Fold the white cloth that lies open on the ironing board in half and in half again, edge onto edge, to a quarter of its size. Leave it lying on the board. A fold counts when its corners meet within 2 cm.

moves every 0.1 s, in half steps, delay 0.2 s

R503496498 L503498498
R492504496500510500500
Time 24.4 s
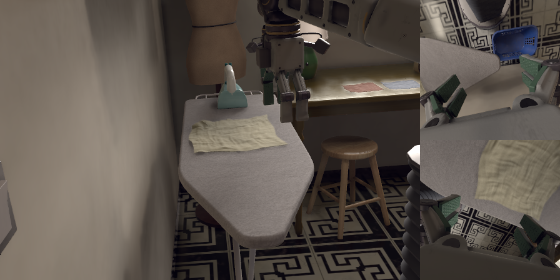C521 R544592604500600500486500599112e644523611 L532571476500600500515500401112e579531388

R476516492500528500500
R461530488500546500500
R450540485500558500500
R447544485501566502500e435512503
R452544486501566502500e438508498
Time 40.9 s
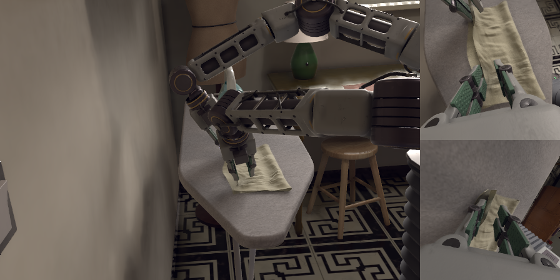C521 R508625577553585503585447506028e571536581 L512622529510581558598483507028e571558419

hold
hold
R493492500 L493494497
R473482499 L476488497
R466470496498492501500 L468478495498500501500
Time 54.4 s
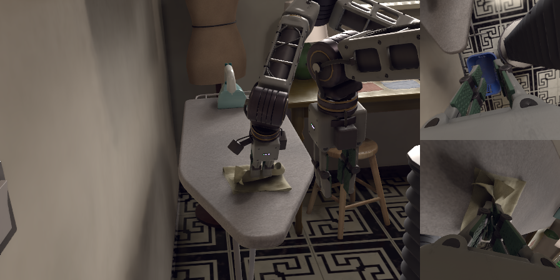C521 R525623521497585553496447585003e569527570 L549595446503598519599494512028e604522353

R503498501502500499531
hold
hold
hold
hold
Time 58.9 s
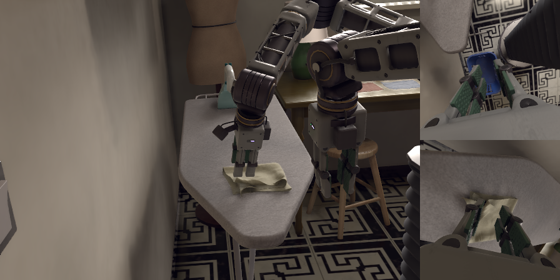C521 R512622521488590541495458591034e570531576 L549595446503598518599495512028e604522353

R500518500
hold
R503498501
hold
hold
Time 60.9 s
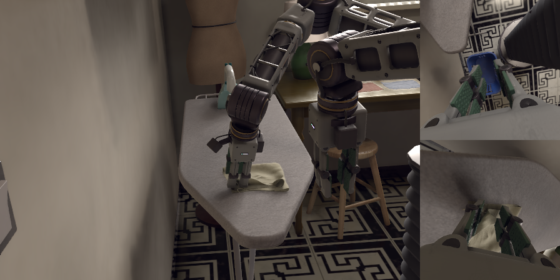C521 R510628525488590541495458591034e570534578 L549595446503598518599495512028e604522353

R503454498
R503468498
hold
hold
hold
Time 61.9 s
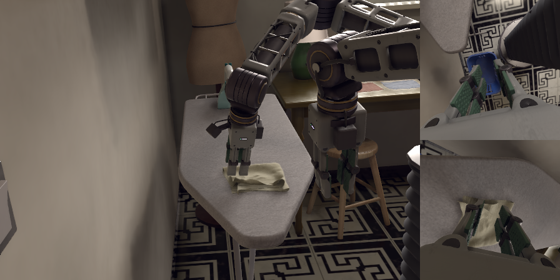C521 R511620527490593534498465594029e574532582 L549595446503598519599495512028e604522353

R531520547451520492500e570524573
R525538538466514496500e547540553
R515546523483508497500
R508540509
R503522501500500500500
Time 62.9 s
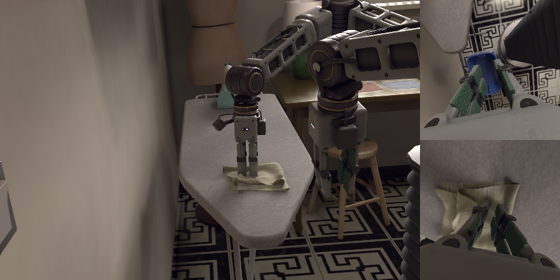C521 R518630540499600495513505599016e593541604 L549595446503598518599495512028e604522353

R498502468500500500540
R499506469500500500540
R501508476500500500540
R500510478500500500540
R500510478500500500528
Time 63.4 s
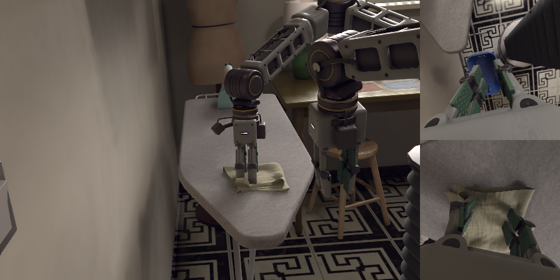C521 R517631533500600495513505599082e588538600 L549595446503598518599495512028e604522353

R498508479
R499506481
R500502486
R501496487
R500490486
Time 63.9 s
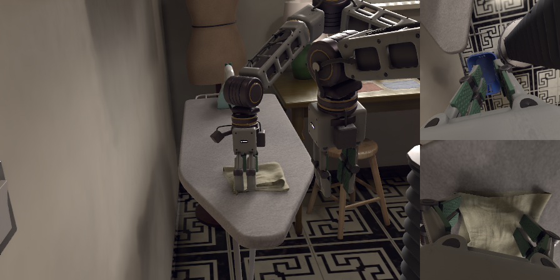C521 R516634529500600496514504599111e585537596 L549595446503598518599495512028e604522353

R501478483
R499464481
R502450484
R502446492
R502464496
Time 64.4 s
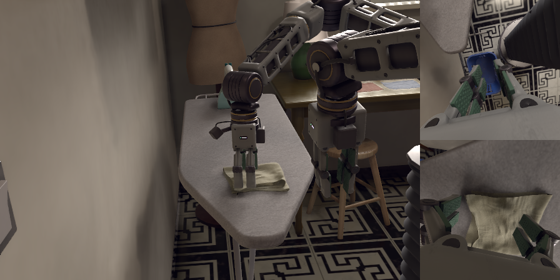C521 R516629525500600495513505599110e584535594 L549595446503598518599495512028e604522353

hold
hold
hold
R502494518507496500500
R502494535516494499500
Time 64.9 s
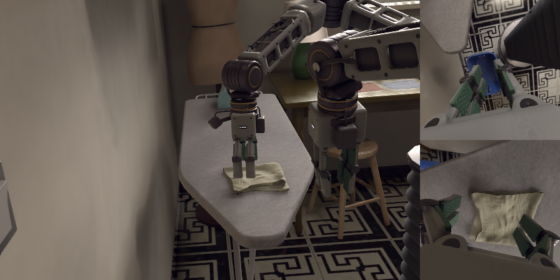C521 R516623524500600495514505599110e585533594 L549595446503598518599495512028e604522353

R501496545523492499500
R499502546528490498500
R500512540527490497500e481494479
R500524533522492497500
R501536523513494498500
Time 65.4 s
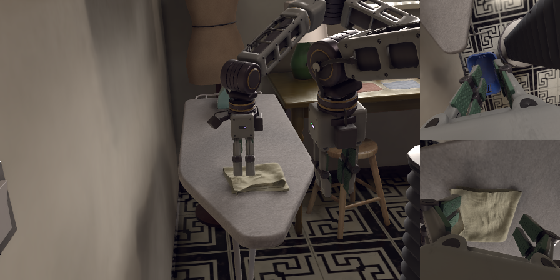C521 R515624534501599513506487599110e584531593 L549595446503598518599495512028e604522353

R502536511506498501500
R504522502
hold
R503502501
hold
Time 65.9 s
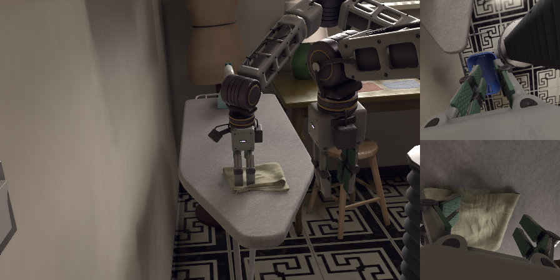C521 R515631539500598521503479598111e581532590 L549595446503598518599495512028e604522353

hold
R501498504
R498498511
R495498518
R494498521
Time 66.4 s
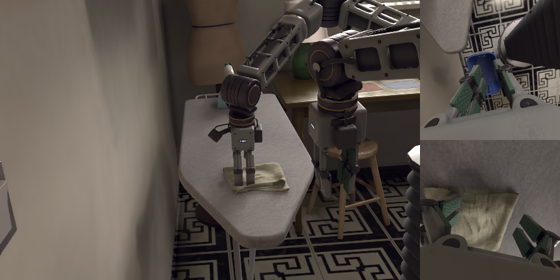C521 R515631539500598520503480598111e582532591 L549595446503598518599495512028e604522353

R493498519
R496498515
R498490508
R501476504
R503454501
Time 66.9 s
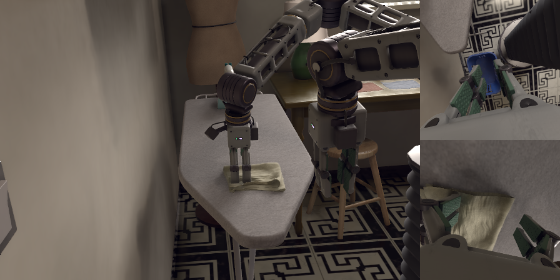C521 R513631543500598520503480598111e583533592 L549595446503598518599495512028e604522353

R503440498
R503456498
R503482498
hold
hold
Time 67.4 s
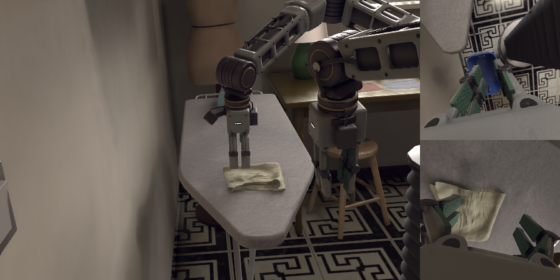C521 R513621544500598521503479598110e585530593 L549595446503598518599495512028e604522353

hold
R503488498498516501460
R504482492495536503460
R508478483494550506460
R511478473493560507460
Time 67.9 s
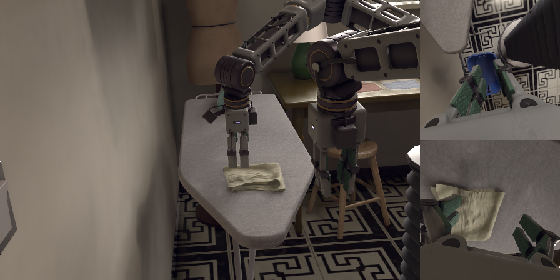C521 R512620544502598520512480597108e585530593 L549595446503598518599495512028e604522353

R515480461493568507460
R517484450493572507469e491492487
R519488442491572508500
R521494438491572508500
R521498438490572507500
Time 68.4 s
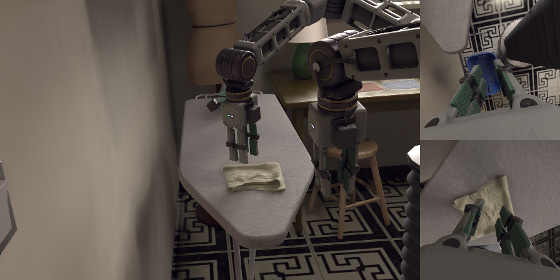C521 R516616532505599510572490569035e585526591 L549595446503598518599495512028e604522353

R521500441490570507500
R518502447491570508500
R517506453491570508500
R513508462493566507500
R508508473492558506500
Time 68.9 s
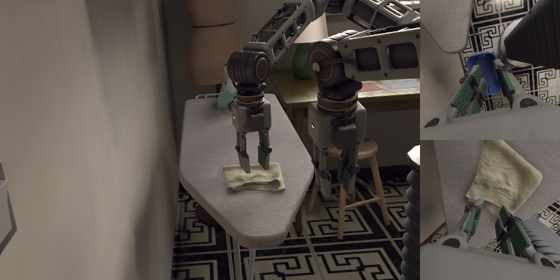C521 R521617519502600501599498516035e585522587 L549595446503598518599495512028e604522353

R505506482493548504500
R504504492495538503500
R505500497498522504500
hold
hold
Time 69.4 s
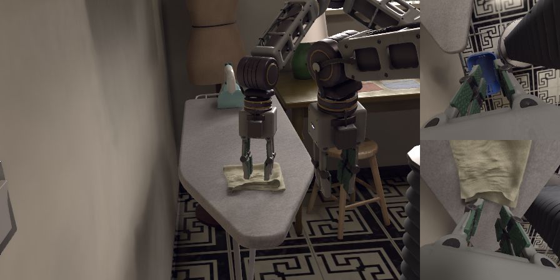C521 R522620513497600496596502470035e585519585 L549595446503598518599495512028e604522353

hold
hold
R486498493500492500500
R470500487500482500500
R460502483502476499500
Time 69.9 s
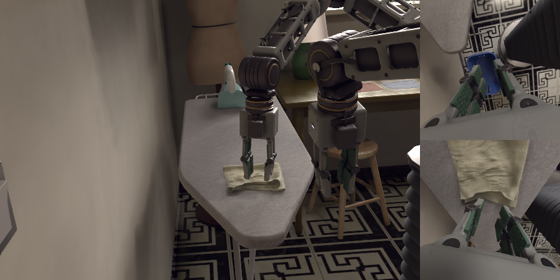C521 R521620513496600496596503472035e585519584 L549595446503598518599495512028e604522353

R456504481502472499500
R457506483503466501500
R461510485501464502500
R468512485501466502500
R473514489503466501500
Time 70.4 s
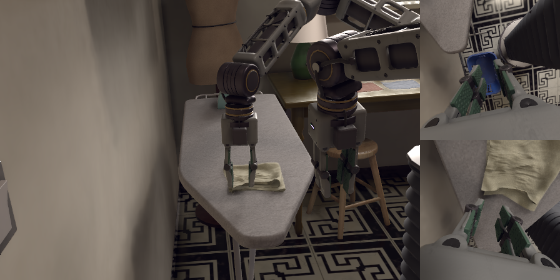C521 R510622509498600497600502497035e577522578 L549595446503598518599495512028e604522353

R480514492503468501500
R487518494501476502500
R489526495501486502500
R492532496
R496522498
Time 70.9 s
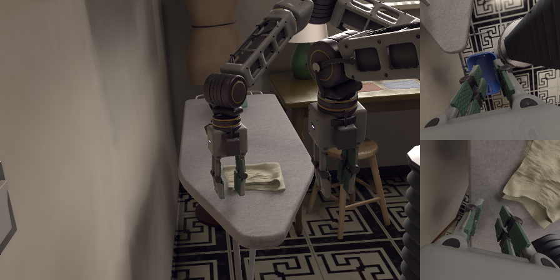C521 R504627506498600498597502524035e571527573 L549595446503598518599495512028e604522353

hold
hold
hold
R503500501
R503502501
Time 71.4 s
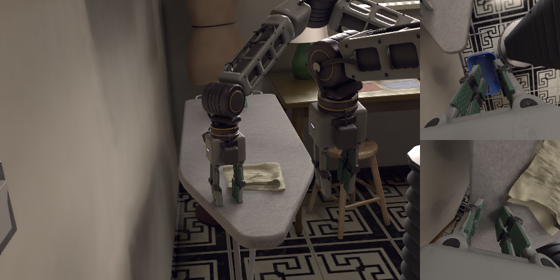C521 R503631506498600498597502525035e569529571 L549595446503598518599495512028e604522353

hold
hold
R502498506
R501496512
R499496517
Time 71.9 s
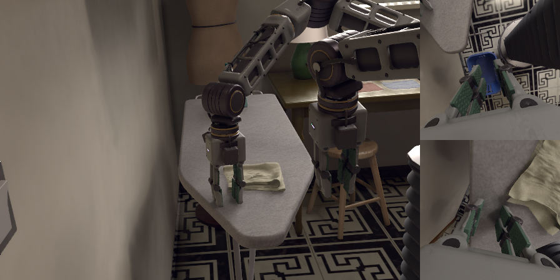C521 R503631506498600498597502525035e569529571 L549595446503598518599495512028e604522353

R499496520
R499496520
R499496517
R499496513
hold
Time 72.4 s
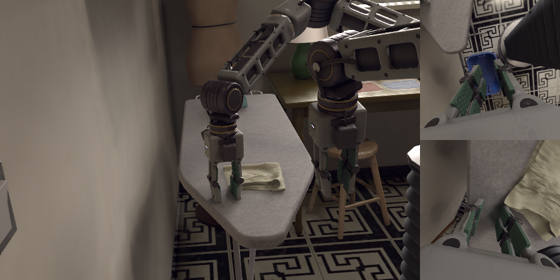C521 R502631511498600498597502525035e570529574 L549595446503598518599495512028e604522353

R502494496
R505488489
R506466487e500498500
R505448489e504494502
R504460495e503492498
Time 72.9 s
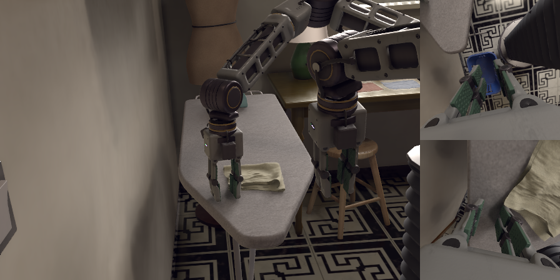C521 R502629510498600498597502525035e571529574 L549595446503598518599495512028e604522353

hold
hold
hold
hold
R493476500
